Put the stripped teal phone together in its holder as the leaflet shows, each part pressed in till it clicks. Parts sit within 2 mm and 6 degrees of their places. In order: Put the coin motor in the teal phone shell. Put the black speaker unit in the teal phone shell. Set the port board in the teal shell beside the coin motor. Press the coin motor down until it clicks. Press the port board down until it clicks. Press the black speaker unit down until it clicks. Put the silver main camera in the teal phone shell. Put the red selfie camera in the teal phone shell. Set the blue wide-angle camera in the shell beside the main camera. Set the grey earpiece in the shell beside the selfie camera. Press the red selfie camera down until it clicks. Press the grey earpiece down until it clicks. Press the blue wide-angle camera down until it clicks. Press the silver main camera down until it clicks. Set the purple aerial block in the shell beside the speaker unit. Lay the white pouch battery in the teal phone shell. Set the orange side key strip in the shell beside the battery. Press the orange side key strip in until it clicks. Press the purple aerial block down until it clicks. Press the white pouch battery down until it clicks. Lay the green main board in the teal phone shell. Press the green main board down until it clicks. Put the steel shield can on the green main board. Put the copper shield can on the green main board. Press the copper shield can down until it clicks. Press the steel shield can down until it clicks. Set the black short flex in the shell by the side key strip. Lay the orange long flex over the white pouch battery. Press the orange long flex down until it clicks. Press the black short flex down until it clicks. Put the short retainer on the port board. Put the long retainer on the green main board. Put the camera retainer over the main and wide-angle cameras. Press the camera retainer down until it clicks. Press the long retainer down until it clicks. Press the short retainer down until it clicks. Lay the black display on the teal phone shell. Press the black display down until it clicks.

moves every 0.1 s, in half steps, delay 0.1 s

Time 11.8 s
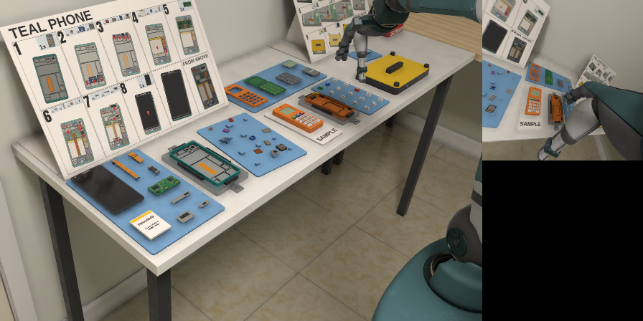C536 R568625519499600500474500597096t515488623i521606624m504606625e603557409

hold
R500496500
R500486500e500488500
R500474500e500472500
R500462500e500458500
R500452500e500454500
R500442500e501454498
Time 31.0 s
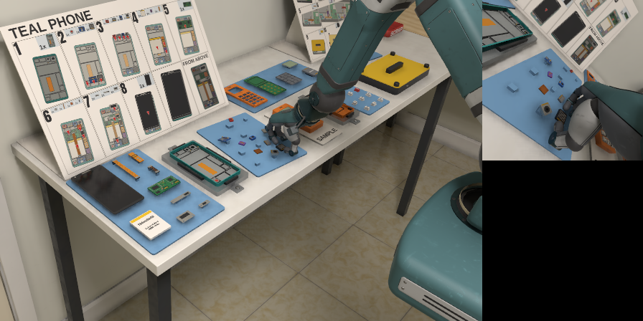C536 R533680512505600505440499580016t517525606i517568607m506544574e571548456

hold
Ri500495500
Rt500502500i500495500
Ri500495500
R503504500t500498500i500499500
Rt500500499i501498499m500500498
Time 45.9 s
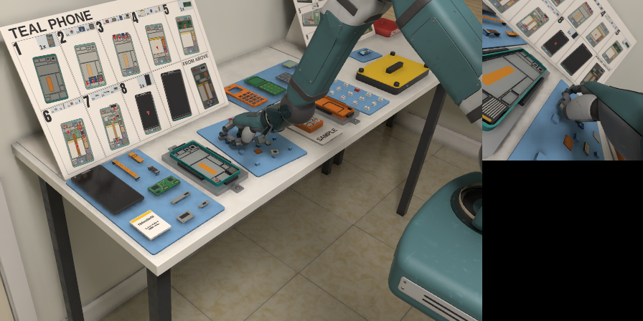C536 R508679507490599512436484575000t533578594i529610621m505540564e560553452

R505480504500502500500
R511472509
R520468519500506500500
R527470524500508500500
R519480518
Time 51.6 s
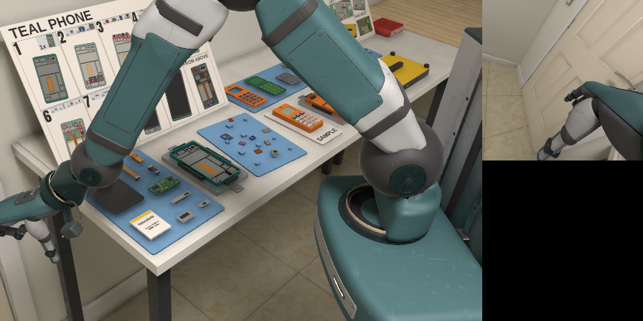C536 R414663399484599501401484505071t515488623i515605624m506543574e497542396

B530502562
R500500500 B526502554
B522501546
R502500501 B517501538
R502498501 B513501527
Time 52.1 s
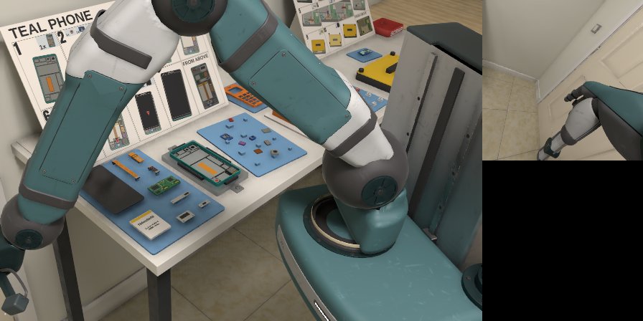C536 R402663356485599497403484481071t515488623i515605624m506543574e485542376

R500498503 B508501517
hold
R500500503
hold
R500500500
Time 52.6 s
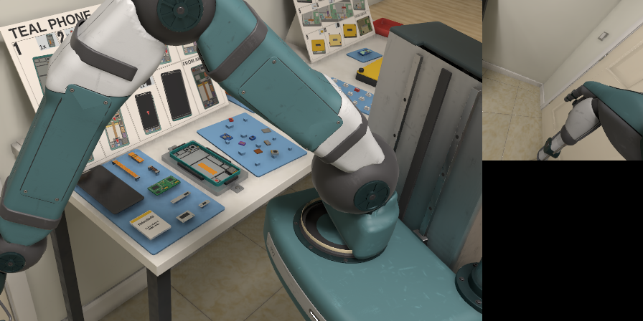C536 R401663347485599496404484476071t515488623i515605624m506543574e483542371

hold
hold
R507500516500502500500t500502501i500498501 B500500500
R516502537503504500500t500512501i500489501
R528502564504508501500
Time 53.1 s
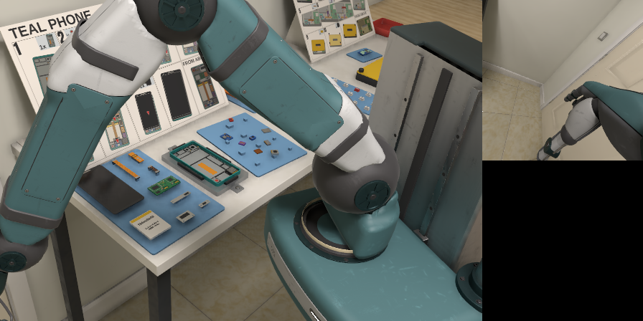C536 R401663348485599497404484476071t515488623i515605624m506543574e483542371

R535502583504510501500t500512501i500488499
R541502598506514499500t500508499i500488489
R543502605506514499500i501486483
R543502608506516499500t500506493i501489485
R542504610507516498500t500511486i501490492
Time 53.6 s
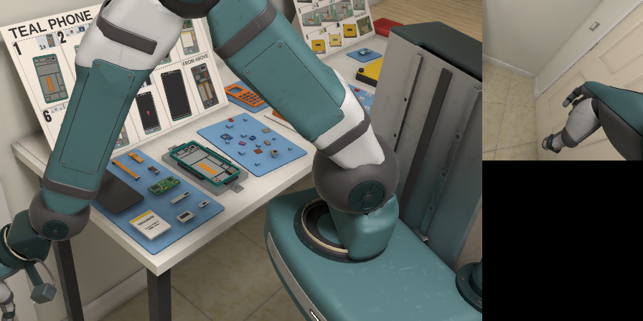C536 R411663368484599502402485485044t515504624i516582616m506543574e486537380

R540506613507518498500t500511484i500496498
R535504614508518499500t500510487i500495499
R531504616508518499500t501509494i500497500
R529504617508518496500t500499501i501496499m500500499
R530504618508520496500t500502500i500499500m499500500
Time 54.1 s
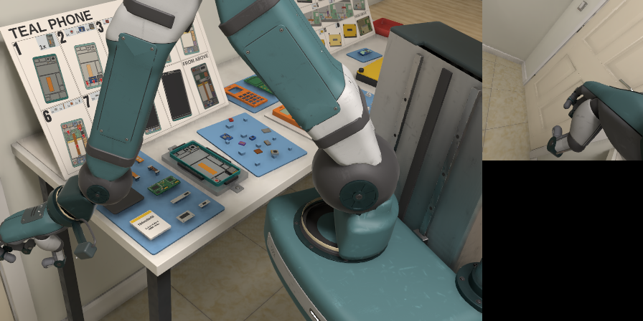C536 R420664396485598510401485499024t516519607i517572608m506543574e489535391

R531504616508520496500t500502499m500500501
R535504614508520496500t500502498i500498500m500500499
R540504615508520496500t501503499i500500501m501500500
R543504615508520496500i500498499m500500499
R544504614509518495500i500501500m500500501
